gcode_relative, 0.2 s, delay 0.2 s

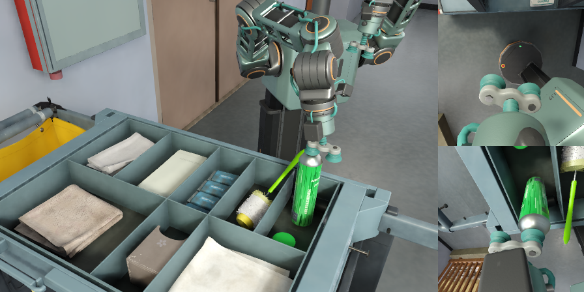R 682 -312 1212, 20 16 -97, -77 -59 -26, 40. L 386 -58 1314, -4 -12 -99, -89 -45 9, 40. Camera 1251 -706 1665, -81 23 -54, 27 96 0

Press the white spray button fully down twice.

T1 G91 G1 X-0.3 Y0.3 Z-3.9
